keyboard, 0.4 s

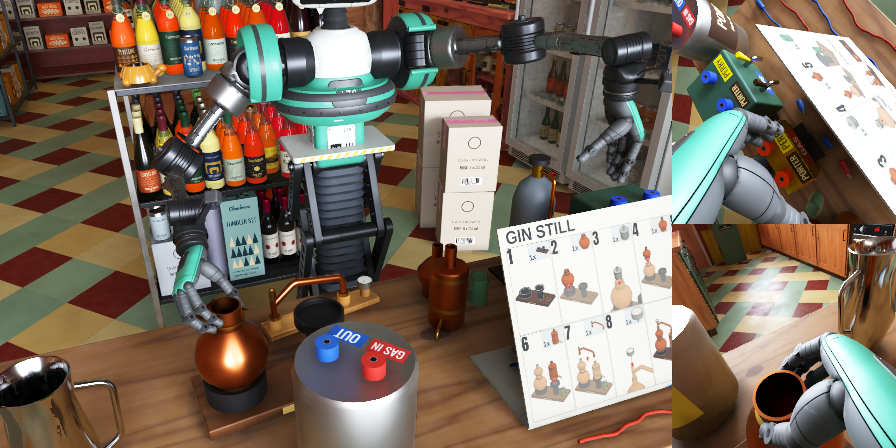R -216 599 823, 65 69 -32, -45 0 -90, 52, tips 14 11 125, 20 75 126, 3 82 126, -13 72 122, -28 72 109. L 502 425 1026, -48 87 -10, -82 -49 -29, 96, tips 15 12 123, 21 -106 124, 4 -106 125, -13 -107 122, -28 -104 102. Base. Camera 811, -1 46 89, 100 3 0

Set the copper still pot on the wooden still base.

R> f1 z14 thumb 0 -9 0 index 0 10 0 middle 0 9 0 ring 0 12 0 little 0 12 0
